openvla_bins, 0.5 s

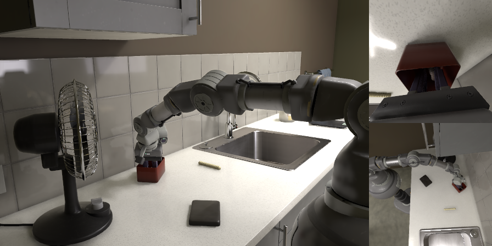R -129 183 1167, 1 82 58, -100 -2 4, 22. Camera 1365, -2 -97 -22

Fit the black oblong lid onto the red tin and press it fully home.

128 110 124 128 128 128 60
